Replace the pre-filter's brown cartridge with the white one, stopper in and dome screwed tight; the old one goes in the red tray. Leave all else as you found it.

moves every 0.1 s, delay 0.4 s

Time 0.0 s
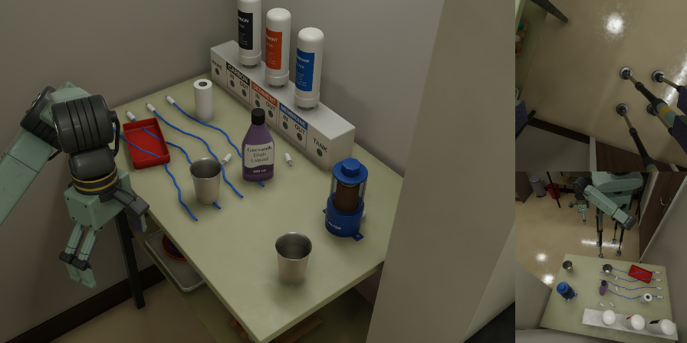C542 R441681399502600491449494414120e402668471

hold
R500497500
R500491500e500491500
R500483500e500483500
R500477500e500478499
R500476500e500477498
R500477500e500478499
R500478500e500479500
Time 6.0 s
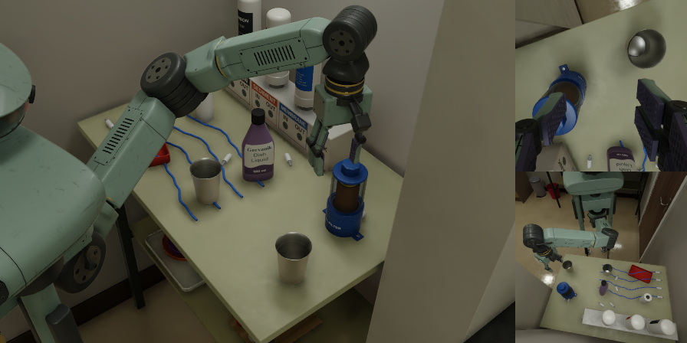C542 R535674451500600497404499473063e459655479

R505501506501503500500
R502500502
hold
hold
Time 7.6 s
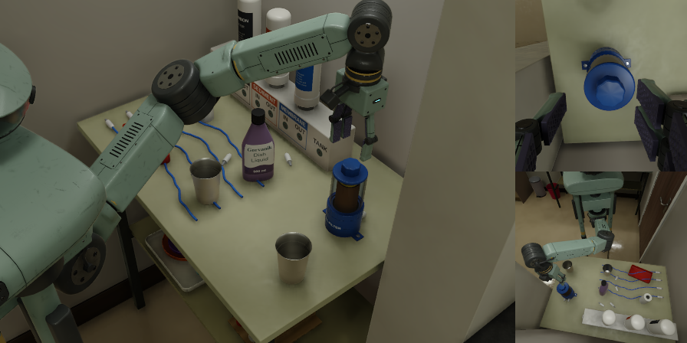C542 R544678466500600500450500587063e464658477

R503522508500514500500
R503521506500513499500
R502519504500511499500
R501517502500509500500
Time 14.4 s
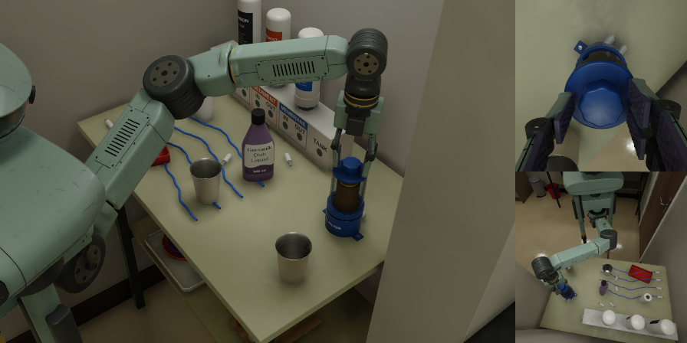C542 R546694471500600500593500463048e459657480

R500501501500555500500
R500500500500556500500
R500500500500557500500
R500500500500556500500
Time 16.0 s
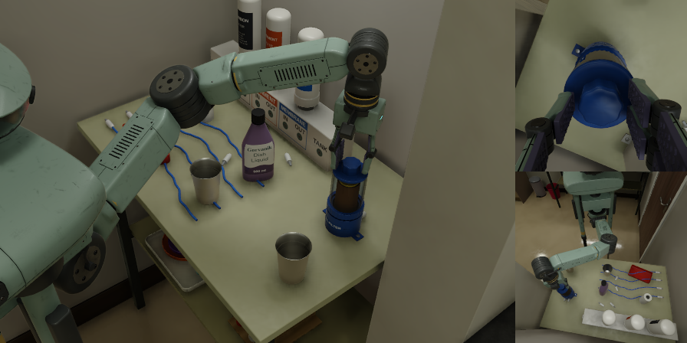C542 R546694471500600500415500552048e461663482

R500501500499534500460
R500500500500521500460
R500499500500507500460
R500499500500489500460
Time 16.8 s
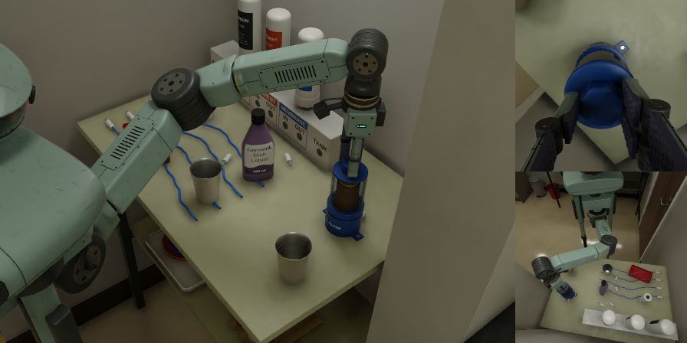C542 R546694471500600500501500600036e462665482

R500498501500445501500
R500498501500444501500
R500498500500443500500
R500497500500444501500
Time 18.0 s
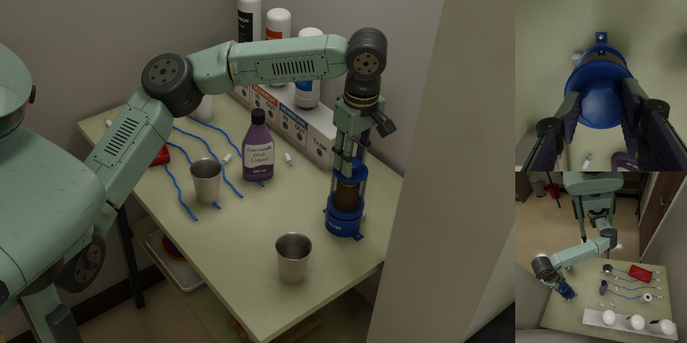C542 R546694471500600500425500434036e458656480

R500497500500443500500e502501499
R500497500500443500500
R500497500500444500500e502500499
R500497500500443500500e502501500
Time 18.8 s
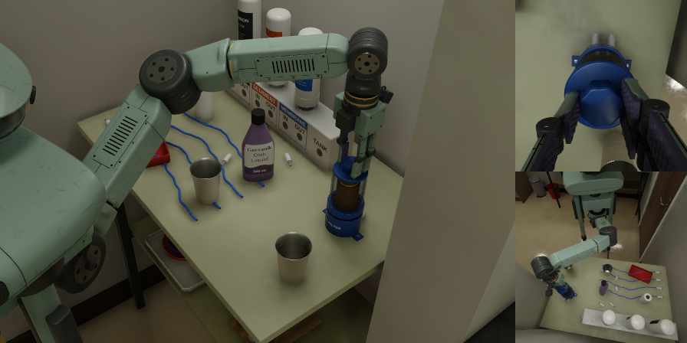C542 R546694471500600500573500432036e458653478

R500497500500444500500e503501500
R500497500500444500500
R500497500500444500500
R500497501500452500500
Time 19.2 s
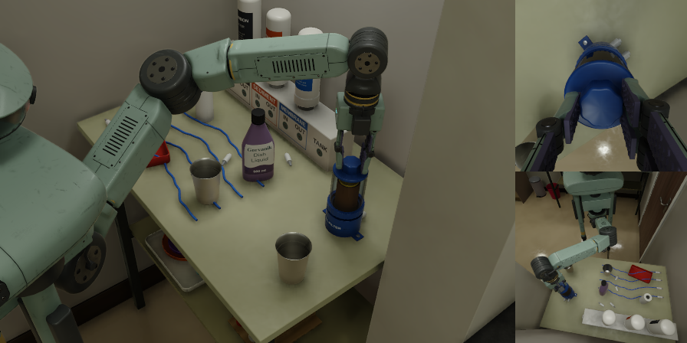C542 R546694471500600500600500508036e458653478

R500497501500463500500
R500499500500478500500
hold
hold
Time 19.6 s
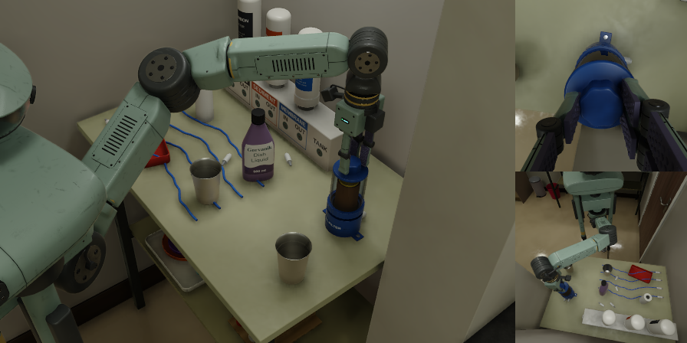C542 R546693471500600500564500577036e458651478

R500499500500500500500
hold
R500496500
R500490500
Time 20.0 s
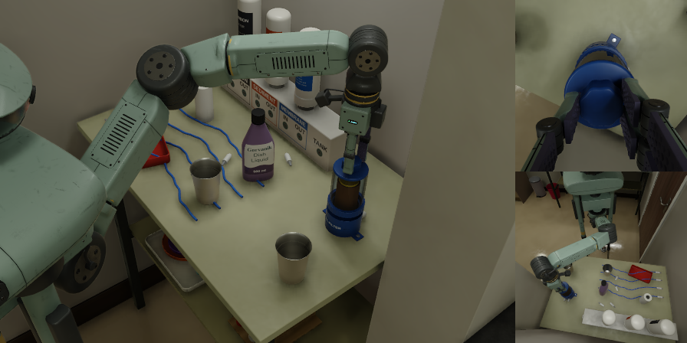C542 R546693471500600500541500591036e457649476

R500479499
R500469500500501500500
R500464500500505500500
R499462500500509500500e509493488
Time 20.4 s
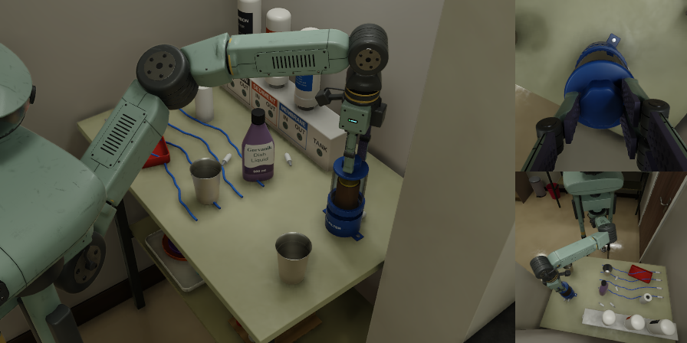C542 R546692471500600500541500591036e457649476

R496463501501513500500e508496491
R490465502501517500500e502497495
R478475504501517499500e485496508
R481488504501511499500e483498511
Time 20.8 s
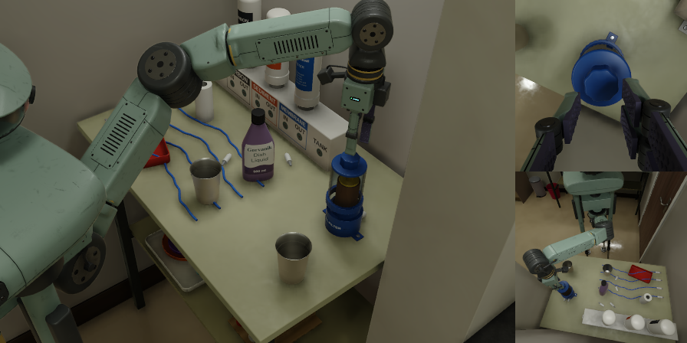C542 R546678471500600499546501589037e459645472

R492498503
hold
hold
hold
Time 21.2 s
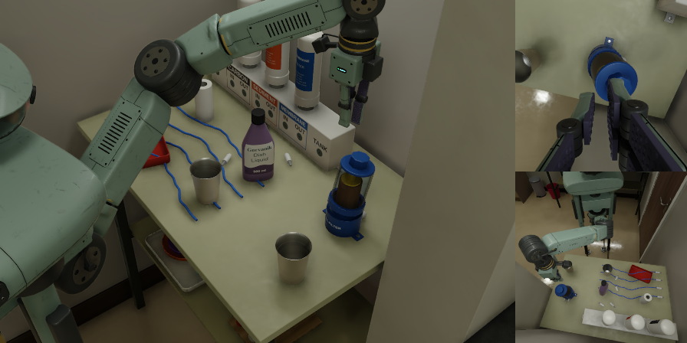C542 R539666472501600501564499577007e458644471

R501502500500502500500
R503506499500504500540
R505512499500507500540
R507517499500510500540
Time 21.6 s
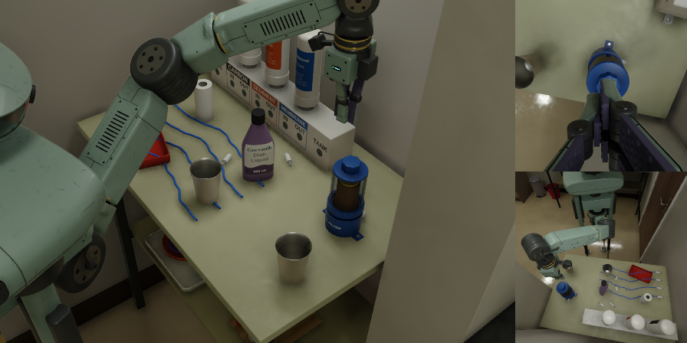C542 R539666472501600501565499576000e457643473

R509522498500514501540
R510524498500516501540
R509522498500515500540
R508519499500512500532
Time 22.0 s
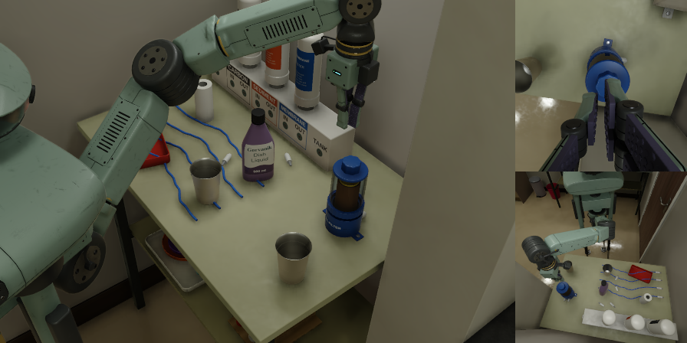C542 R540669472501600501571499571010e457645473

R505513499500509500500
R504508499499505500500
R501503500500502500500
hold
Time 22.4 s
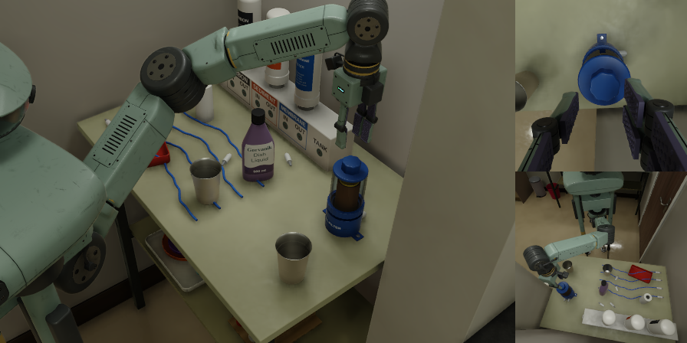C542 R544679471500600500584499554045e460650475

R500500500500500500500
hold
R500501500500501500500
R500506500500504500500
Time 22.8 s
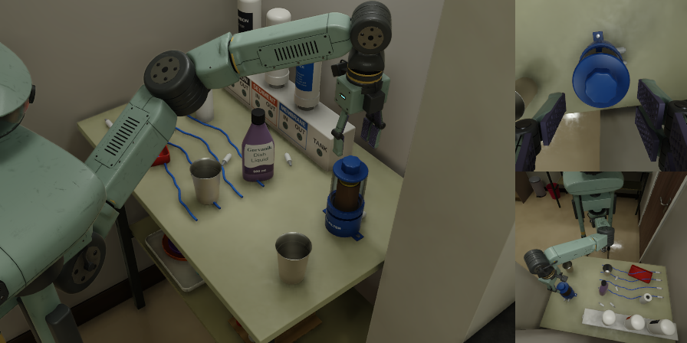C542 R545682471500600500588500548064e461652476

R500513500500508500500
R501519500499512500500
R501521500499513500500
R500520500500510500500
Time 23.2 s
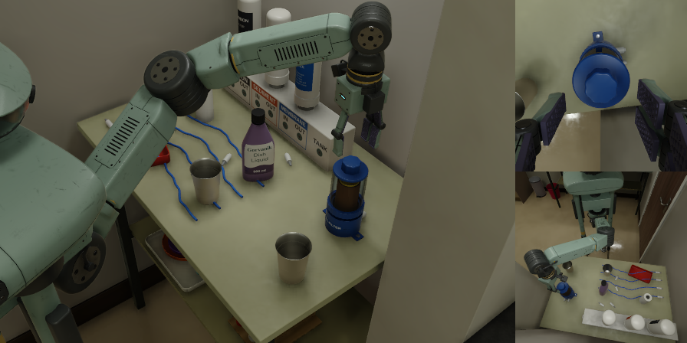C542 R546682471500600500588500547064e461652476

R500517500500506500460
R500512500500504500460
R500508500500502500460
R500504500500501500460
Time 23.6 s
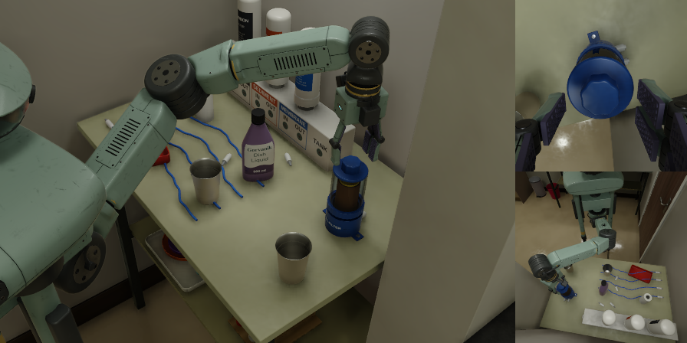C542 R546690471500600499595500532064e460656479

R500501500500500500460
R500500500500500500460
R501500500500500500490
R501500500500500500490
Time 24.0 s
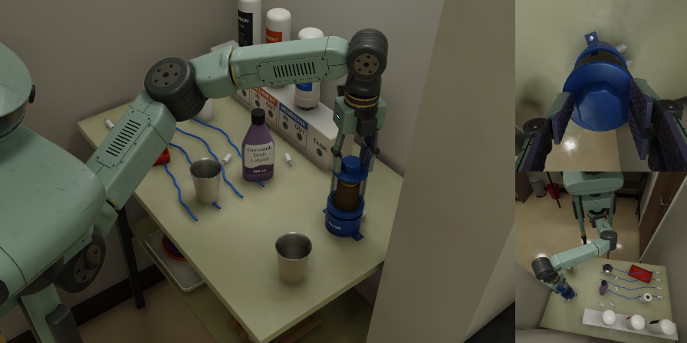C542 R546695471500600499596500527046e459658481

R501500500500500500490
hold
hold
R501500501500494500500
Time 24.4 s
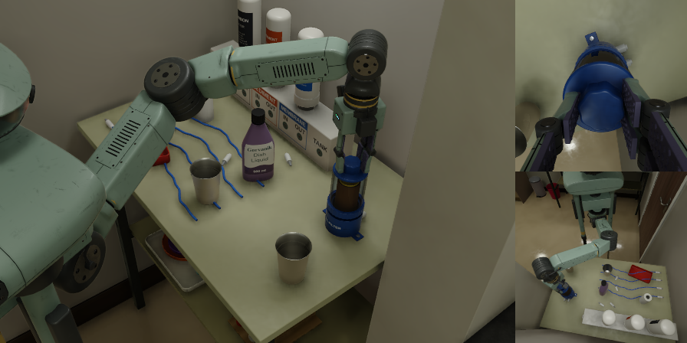C542 R546695471500600500596500527036e459659481

R501499501500488500500
R501499500500486500500
R501498500500479500500
R501497500500464500500
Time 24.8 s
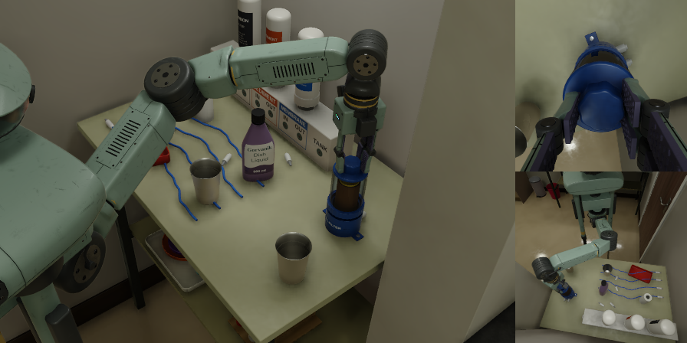C542 R546695471500600500596500527036e459659481

R501497501500452500500
R501497501500452500500
R501497501500461500500
R501497501501475499500
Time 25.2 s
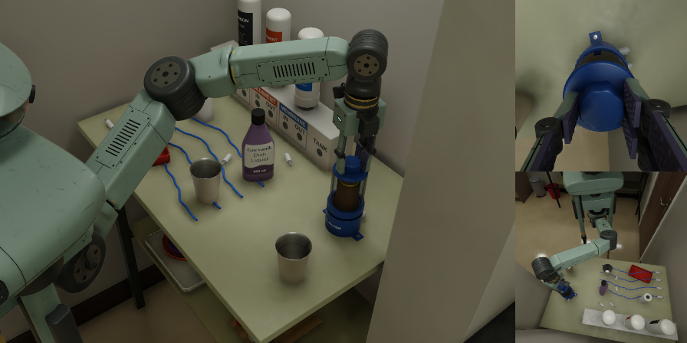C542 R546695471500600500590501543037e459658480

hold
hold
R500499500500496499512
R500502500501504499500
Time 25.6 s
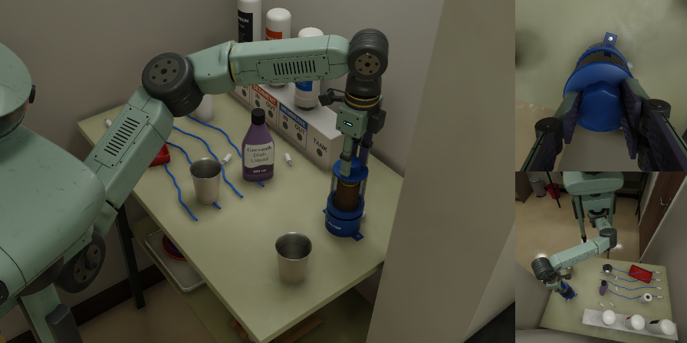C542 R546695471499600499556501583037e459655479

R500502500501516500500e501505502
R500501499500528500500
R500501500500541500500
R500501501500549499500
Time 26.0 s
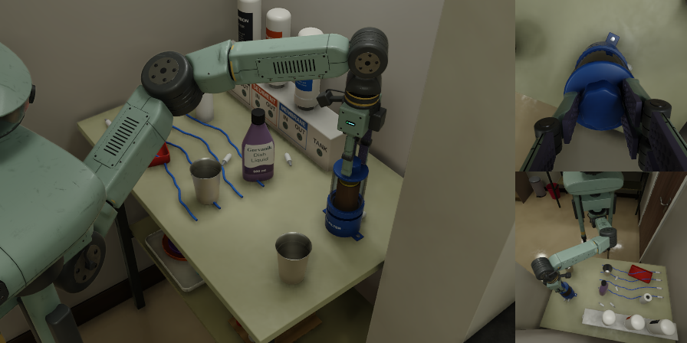C542 R546694471500600499551501586040e458654479

R500500500500553499500
R500500500500553500500
R500500500500556500500
R500500500500556500500
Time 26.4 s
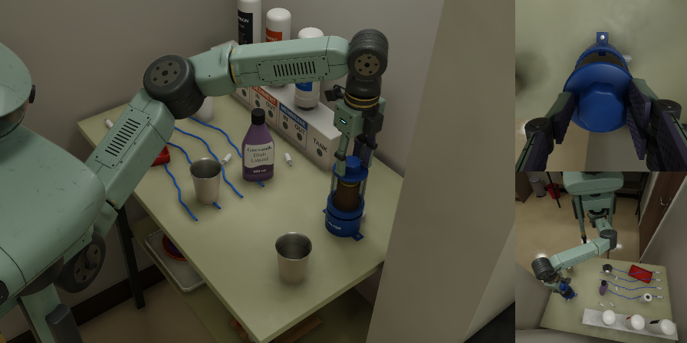C542 R546695471500600500585501553048e459657480

R500500500500555500500
R500500500500555500500
R500500500500555500500
R500500500500553500500e503510502
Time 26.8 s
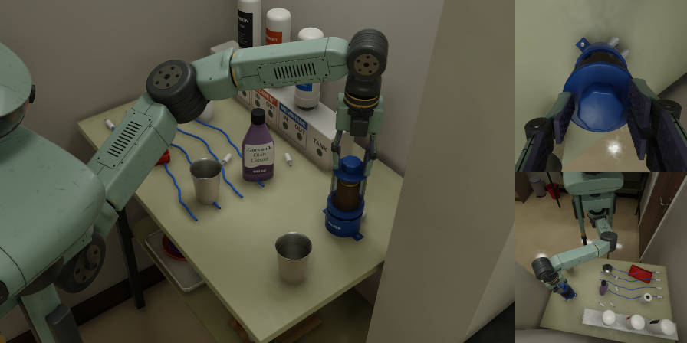C542 R546695471500600499597500478048e460660481

R500500500500554500500
R500500500500555499500e499497500
R500500500500555500500
R500499500500555500500
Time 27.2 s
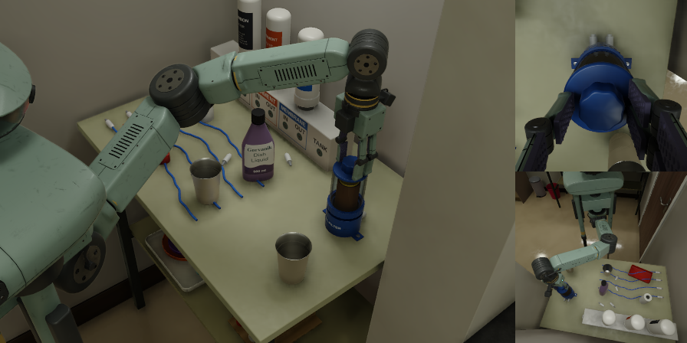C542 R546695471500600500552500414048e461663482

R501500500499555500500
R500501500499554500500e497497500
R500500500500555500500
R500499500500553499500
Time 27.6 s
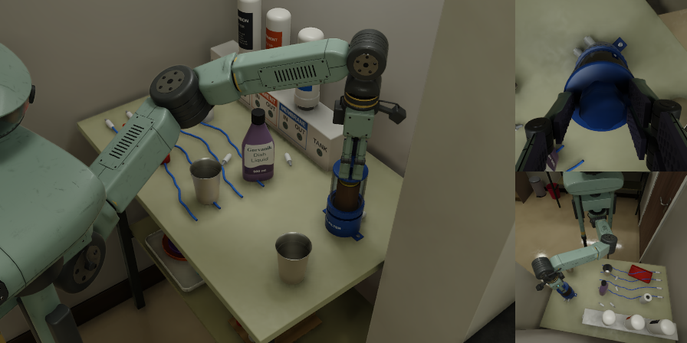C542 R546695471500600500474500404048e461664482

R500500500500544500500
R500501500500534500460
R500500499500520500460
R500500500500508500460
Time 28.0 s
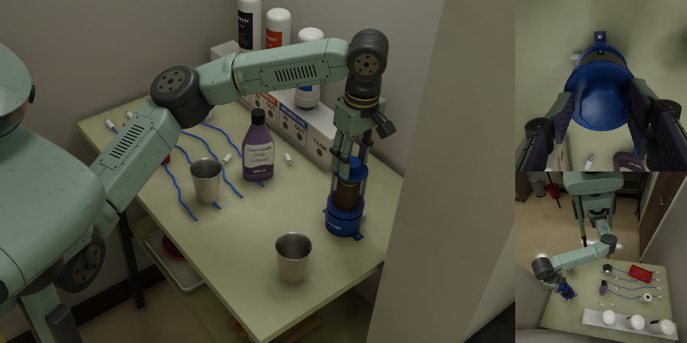C542 R546695471500600500413500451048e461664482

R500500500500497500500
R500499500500489500500
R500498500500486500500
R500498500500483500460
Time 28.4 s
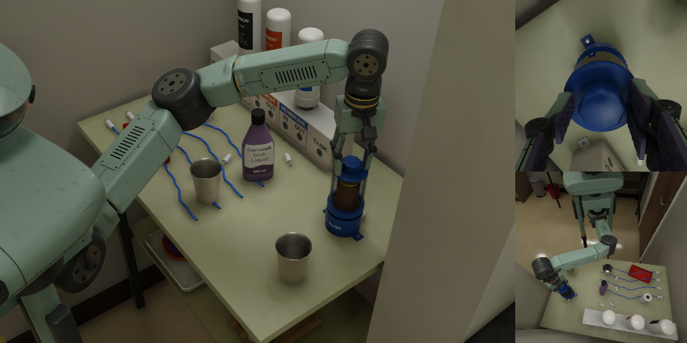C542 R546695471500600500400500491048e462665482

R500499500500471500461
R500499500500460500500
R500499500500461500500
R500499500500469500500
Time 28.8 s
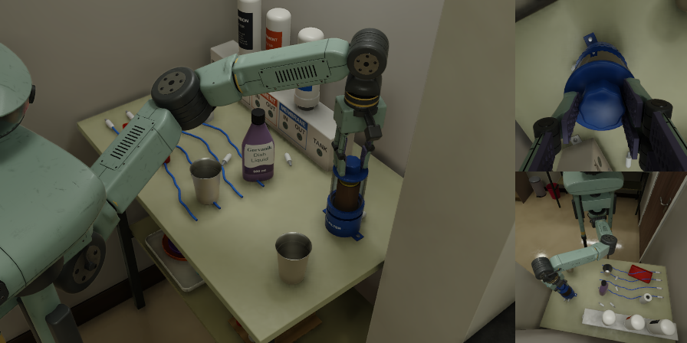C542 R546694471500600500403500476037e462665482

R500499500500482500500
hold
hold
hold
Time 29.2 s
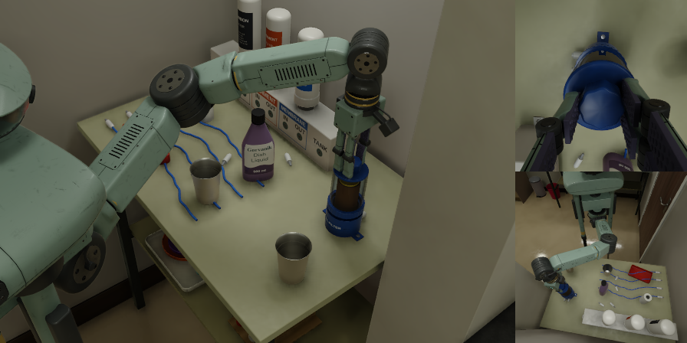C542 R546694471500600500428499431036e461663481

R500495500
R500489500
R500479500
R500469500500499500500
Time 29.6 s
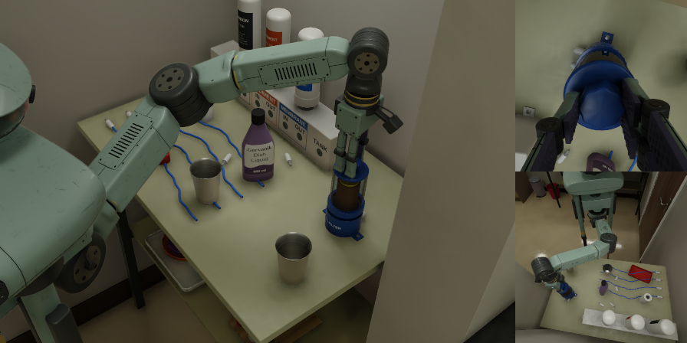C542 R546694471500600500435499424036e461662481

R500462499500495500500
R499461500500490500500
R496462501501485500500
R489466503501483499500
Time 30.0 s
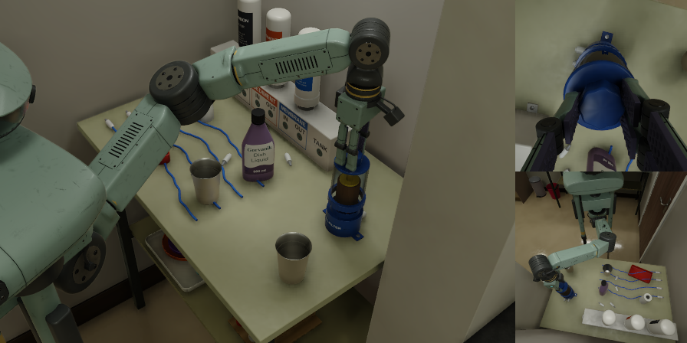C542 R546688471500600499435499424036e462660480

R474475505501482499500e475481505
R460487508500482499500
R454505509500481500500
R455521509499481501500
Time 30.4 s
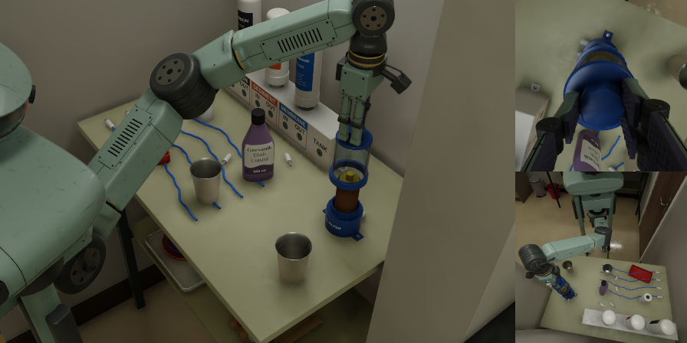C542 R545672471500600500449500414036e464652473

R457531508499481502500
R460535507498482501500
R463539507499482501500
R467541506499482501500
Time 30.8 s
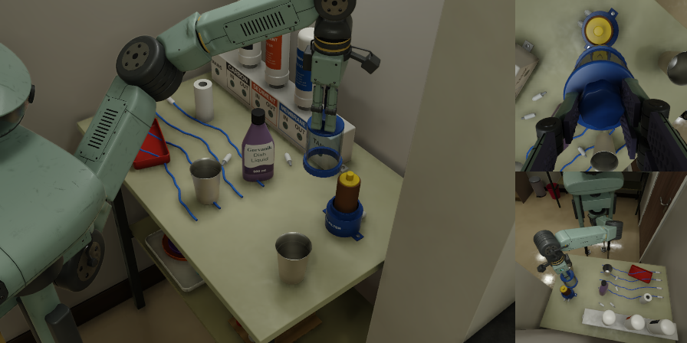C542 R528669474501600501474502404036e449646479

R473543505499481501500
R478543504499481500500
R485539502500482500500
R491534501500483500500
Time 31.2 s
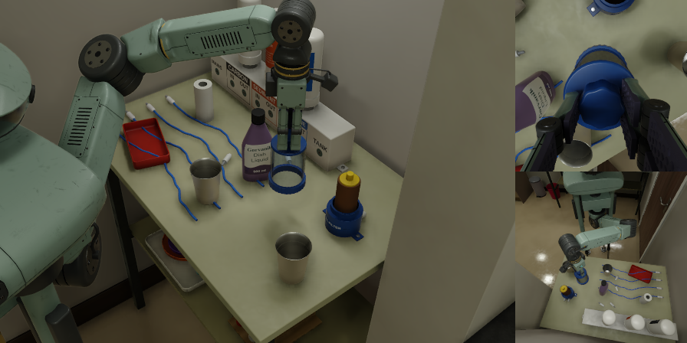C542 R512684477500600500501500400036e429651488

R497525500500487500500
R499519500500492500500
R500512500500496500500
R500508500
